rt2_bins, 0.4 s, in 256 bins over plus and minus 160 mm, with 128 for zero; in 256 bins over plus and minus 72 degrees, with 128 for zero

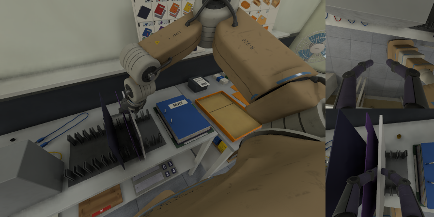R 467 -152 203, 52 5 -85, -19 -97 -17, 1, tips 0 -9 145, 0 9 146. L 319 410 348, 0 0 -100, 0 -100 0, 30, tips 0 24 146, 0 -23 147. Base. Head -37 46. Camera 84 -47 606, 56 -42 -72, -60 -80 0

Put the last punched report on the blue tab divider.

0 128 128 136 127 129 128 254 128 128 128 128 128 128 128 128 128 128 128 128 194 128 128 128 128 128 128 128 128 128 128 128
